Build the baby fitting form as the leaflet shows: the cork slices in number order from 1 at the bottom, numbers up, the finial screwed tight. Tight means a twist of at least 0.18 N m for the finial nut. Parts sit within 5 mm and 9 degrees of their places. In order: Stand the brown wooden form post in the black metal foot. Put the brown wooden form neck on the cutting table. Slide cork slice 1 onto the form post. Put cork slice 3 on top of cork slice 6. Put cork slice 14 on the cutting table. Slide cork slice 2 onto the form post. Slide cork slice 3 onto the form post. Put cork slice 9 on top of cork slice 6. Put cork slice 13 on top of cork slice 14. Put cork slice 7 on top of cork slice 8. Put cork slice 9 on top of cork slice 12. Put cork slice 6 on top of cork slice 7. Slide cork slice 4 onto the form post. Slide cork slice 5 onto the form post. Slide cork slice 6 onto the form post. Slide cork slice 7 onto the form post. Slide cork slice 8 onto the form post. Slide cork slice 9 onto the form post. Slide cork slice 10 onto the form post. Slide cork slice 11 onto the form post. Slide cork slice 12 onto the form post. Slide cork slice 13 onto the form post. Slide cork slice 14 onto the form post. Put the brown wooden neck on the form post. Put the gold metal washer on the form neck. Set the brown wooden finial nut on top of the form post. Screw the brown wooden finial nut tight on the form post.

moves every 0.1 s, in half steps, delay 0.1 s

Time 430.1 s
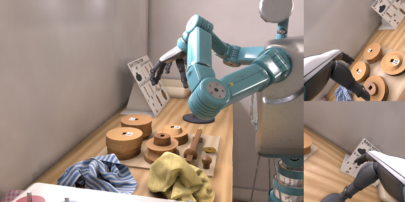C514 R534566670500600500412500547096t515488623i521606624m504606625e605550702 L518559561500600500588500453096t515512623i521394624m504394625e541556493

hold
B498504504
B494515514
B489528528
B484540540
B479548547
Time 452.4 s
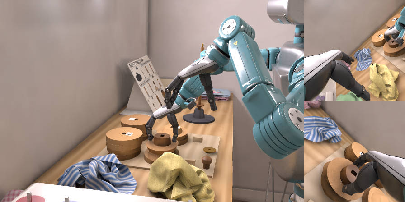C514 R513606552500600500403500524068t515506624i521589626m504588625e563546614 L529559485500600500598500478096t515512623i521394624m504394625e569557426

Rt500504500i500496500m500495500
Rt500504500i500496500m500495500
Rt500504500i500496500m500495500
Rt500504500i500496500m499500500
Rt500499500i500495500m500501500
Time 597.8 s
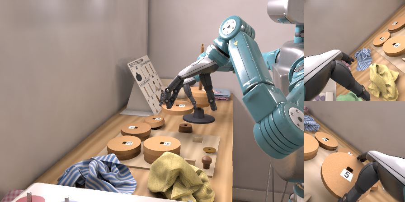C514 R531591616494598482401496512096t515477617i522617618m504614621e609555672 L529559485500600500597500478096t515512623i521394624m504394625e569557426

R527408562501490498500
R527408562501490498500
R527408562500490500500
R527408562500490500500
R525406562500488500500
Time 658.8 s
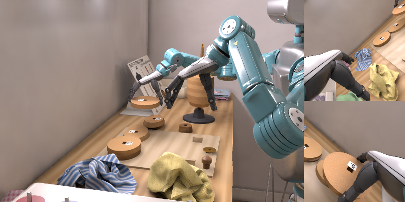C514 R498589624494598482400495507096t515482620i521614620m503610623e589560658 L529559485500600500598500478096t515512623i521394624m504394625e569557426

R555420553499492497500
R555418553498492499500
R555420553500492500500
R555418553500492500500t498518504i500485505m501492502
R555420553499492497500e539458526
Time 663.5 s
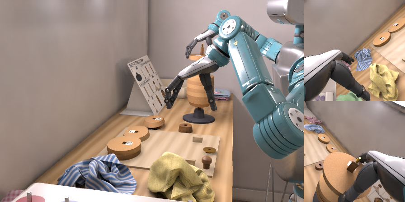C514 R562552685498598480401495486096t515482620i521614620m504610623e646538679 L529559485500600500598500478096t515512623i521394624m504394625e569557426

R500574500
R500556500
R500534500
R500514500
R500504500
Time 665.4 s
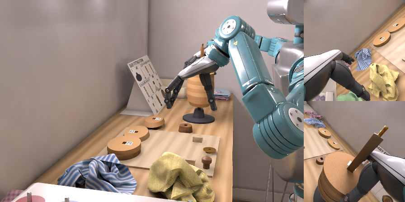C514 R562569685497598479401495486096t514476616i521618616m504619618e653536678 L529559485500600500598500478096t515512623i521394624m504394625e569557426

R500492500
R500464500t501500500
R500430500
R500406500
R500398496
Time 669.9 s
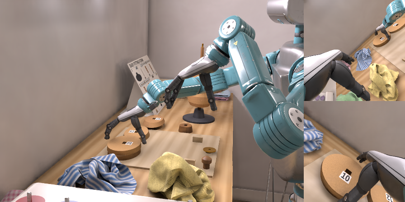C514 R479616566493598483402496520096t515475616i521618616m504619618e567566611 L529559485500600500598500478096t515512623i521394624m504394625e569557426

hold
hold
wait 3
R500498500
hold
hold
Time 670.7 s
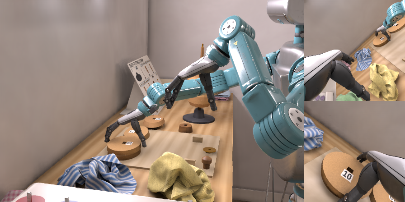C514 R479618566493598483402496520096t515475616i521618616m504619618e567567610 L529559485500600500598500478096t515512623i521394624m504394625e569557426

hold
Rt500505503i500496503m501495504
Rt500511507i500490507m501489507
Rt500511507i500489507m500488507
Rt500507504i500488506m500487504
Rt501505501i500492504m500496502
Rt501514503i500488504m500495501
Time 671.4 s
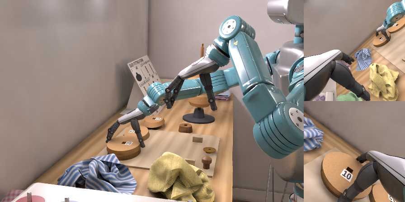C514 R479617566493598483402496520096t515480620i521613621m504609624e567567611 L529559485500600500598500478096t515512623i521394624m504394625e569557426

Rt500523505i500484505m500493501
Rt500523505i499482505m500492501
Rt499521504m500491501
hold
hold
R500500500
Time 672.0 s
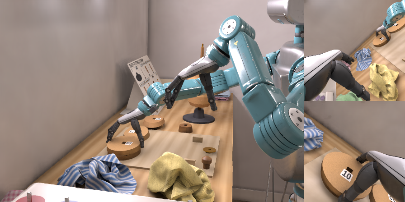C514 R479617566492598483402496521096t515484621i521612621m504609624e567567611 L529559485500600500598500478096t515512623i521394624m504394625e569557426

R500496500
R500488500
R502476501
R505452509
R513432521500498500500
R531426544500496500500e508476576
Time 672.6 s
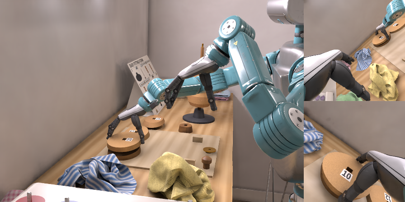C514 R479612567493598483402496521096t515484621i521612621m504609624e567566613 L529559485500600500598500478096t515512623i521394624m504394625e569557426

R545430566500494500500
R552434575500492500500
R554434576498492499500
R554434576499492497500
R553434578501492498500
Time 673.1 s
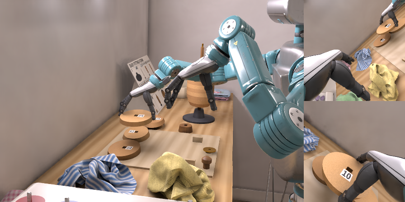C514 R491593583492598483401495515096t515484621i521612621m504609624e572561636 L529559485500600500597500478096t515512623i521394624m504394625e569557426

R553434578501492498500e543468576
R555434579499492497500
R553432578499492497500
R554434576501492498500
R554432576500492500500t499519504m502490502
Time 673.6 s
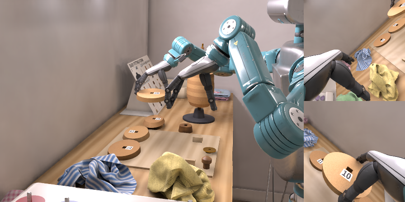C514 R505576603494598482400496508096t515484621i521612621m504609624e584554656 L529559485500600500597500478096t515512623i521394624m504394625e569557426

R553434578500492500500
R553434578499492497500
R553434578499492497500
R554432576500492500500
R554432576500492500500e556468531
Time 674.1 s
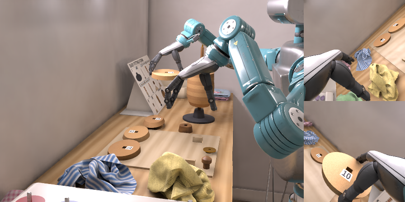C514 R519558624496598482400496501096t515484621i521612621m505609625e599547668 L529559485500600500598500478096t515512623i521394624m504394625e569557426

R553432578501492498500
R553434578501492498500
R554436576500492500500
R554434576500494500500
R553434578501494498500
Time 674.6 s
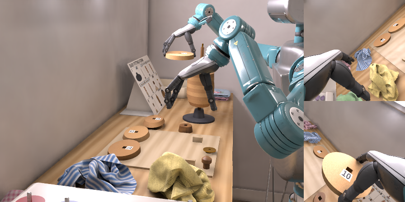C514 R534540644497598482400495493096t515484621i521612621m505609625e612539675 L529559485500600500597500478096t515512623i521394624m504394625e570556425

R553438578501494498500
R556452582500494500500
R562466587500496500500
R565482590
R562496591
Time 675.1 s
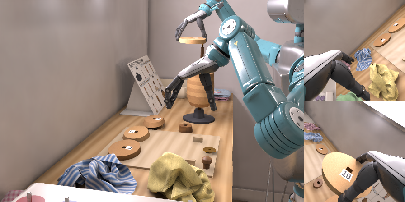C514 R549526666497598481401495488096t515484621i521612621m505609625e620534677 L529559485500600500598500478096t515512623i521394624m504394625e570556425

R556502582
R545504566
R527502538
hold
hold
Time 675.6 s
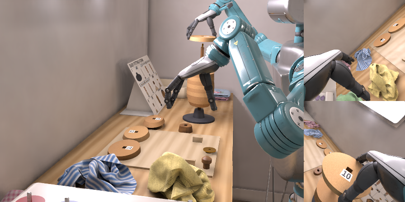C514 R562526685498598481401495488096t515484621i521612621m505609625e628534679 L529559485500600500598500478096t515512623i521394624m504394625e570556425

hold
hold
R500506500500498500500
R500510500
R499512502497500501500
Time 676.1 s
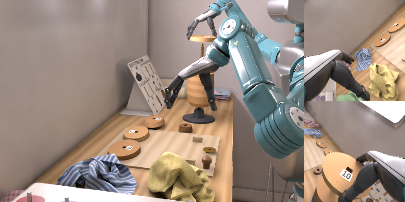C514 R562526685498598482401495487096t515484621i521612621m505609625e628534679 L529559485500600500598500478096t515512623i521394624m504394625e570556425

R499512502t500521504i498482505m501491501
R500510500497500501500
R501508498
R500508500
R500508500
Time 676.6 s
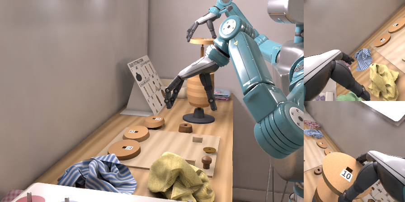C514 R562529685497598480401495487096t515484621i521612621m505609625e630535679 L529559485500600500598500478096t515512623i521394624m504394625e570556426

R500508500
R500508500
R500508500
hold
hold
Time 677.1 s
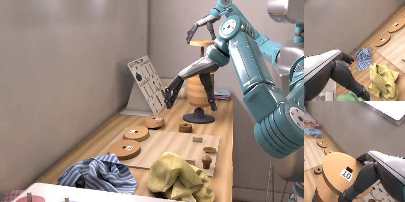C514 R562532685497598480401495487096t515484621i521612621m505609624e632536679 L529559485500600500598500478096t515512623i521394624m504394625e570556426

hold
R502510501
R502520501
R500524500
R500528500
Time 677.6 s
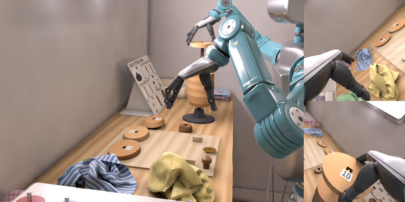C514 R562534685497598480401495487096t515484621i521612621m505609624e634537679 L529559485500600500598500478096t515512623i521394624m504394625e569556425

R500546500
R500566500
R500580500
R500582500
R500576500
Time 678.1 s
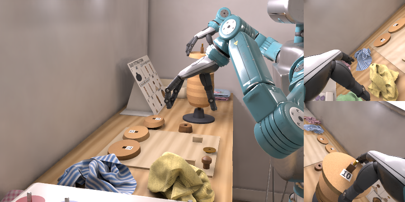C514 R562548685497598480401495487096t515484621i521612621m505609624e645538679 L529559485500600500598500478096t515512623i521394624m504394625e570556425

R500564500
R502546501
R502530501e509502500
R500514500
hold
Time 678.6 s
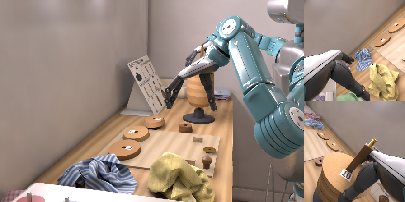C514 R562563685497598480401495487096t515484621i521612621m505609624e652536678 L529559485500600500598500478096t515512623i521394624m504394625e569557426

hold
hold
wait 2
Rt500510503i499491504m500495501
Rt499500500i500499500m500500501
Rt500499499i500501499m500501499
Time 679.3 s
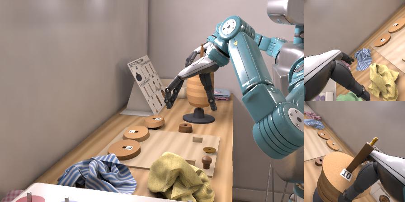C514 R562564685497598480401495487096t515484621i521613621m504610625e652536678 L529559485500600500598500478096t515512623i521394624m504394625e569557426

Rt500499499i500501499m500502499
Rt500499499i500503498m500502498
Rt500498498i500506496m500503498
Rt500494496i500504496m500508495
Rt500493495i500507493m500507495
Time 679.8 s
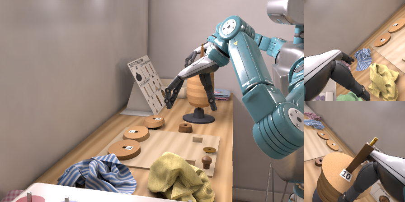C514 R562564685497598480401494487096t515480619i521615620m504613623e652536678 L529559485500600500598500478096t515512623i521394624m504394625e569557426

Rt500496498i500504496m500504497
Ri500501499
Rt500501501
R500498500
R500480500
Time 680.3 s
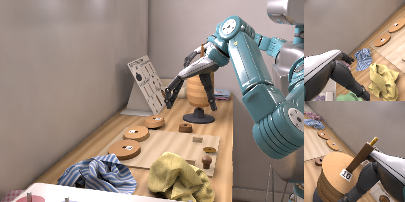C514 R562564685497598480401495487096t515475616i521618617m504618619e652536678 L529559485500600500598500478096t515512623i521394624m504394625e569557426

R500448500
R499418497
R500400496e448508510
R502412475e456502505
R505440439e486496502
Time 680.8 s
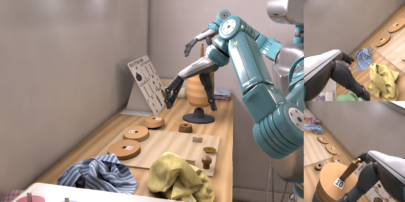C514 R562546684497598480401494487096t515476616i521618617m504618619e645538679 L529559485500600500598500478096t515512623i521394624m504394625e569557426

R503472409e509494500
R495496397
R480518402498502499500
R461536410498504499500
R446548419500506500500
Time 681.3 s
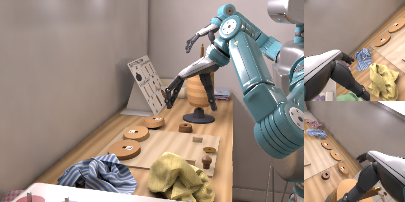C514 R560543661497598481401495489096t515476616i521618617m504618619e644537679 L529559485500600500598500478096t515512623i521394624m504394625e569557426

R439552425500506500500e457516503
R438552427499506502500
R438552427499508502500
R439554429500508500500
R439554429500506500500
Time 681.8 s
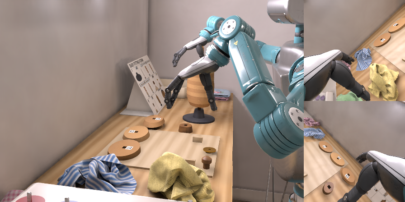C514 R544557640496598481400495495096t515476616i521618617m504618619e631542679 L529559485500600500598500478096t515512623i521394624m504394625e569557426

R438554429500506500500
R438554427500508500500
R440554428500508500500
R439552429501506503500
R439552429501506503500
